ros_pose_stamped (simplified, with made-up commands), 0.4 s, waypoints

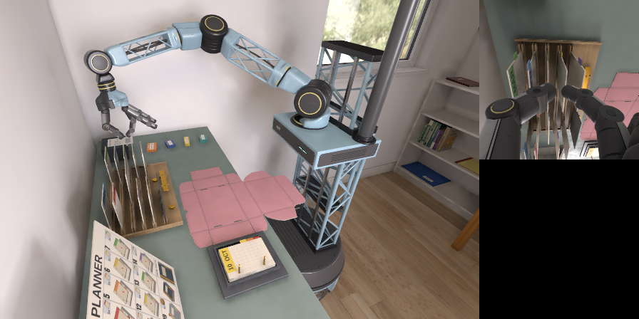R 821 -179 210, -12 10 -99, -99 -3 11, 6, tips 0 -16 176, 30 125 157, 0 13 178, -30 122 159. Base. Camera 728 865 717, -31 -78 -55, -94 35 3
pose: {position: {x: 0.8207, y: -0.1793, z: 0.2105}, orientation: {x: 0.712, y: -0.698, z: -0.078, w: 0.004}}
gripper: {position: 0.0060}
thumb: {thumb_x: 0.0000, thumb_y: -0.0159, thumb_z: 0.1758}
index: {index_x: 0.0303, index_y: 0.1245, index_z: 0.1572}
middle: {middle_x: 0.0000, middle_y: 0.0134, middle_z: 0.1779}
ring: {ring_x: -0.0303, ring_y: 0.1221, ring_z: 0.1594}
base: {forward: 0.0000, left: 0.0000, turn_left: 0.000}

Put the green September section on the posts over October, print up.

pose: {position: {x: 0.8359, y: -0.1801, z: 0.1972}, orientation: {x: 0.712, y: -0.699, z: -0.071, w: 0.005}}
gripper: {position: 0.0063}
thumb: {thumb_x: 0.0000, thumb_y: -0.0163, thumb_z: 0.1760}
index: {index_x: 0.0303, index_y: 0.1246, index_z: 0.1574}
middle: {middle_x: 0.0000, middle_y: 0.0137, middle_z: 0.1779}
ring: {ring_x: -0.0303, ring_y: 0.1258, ring_z: 0.1558}
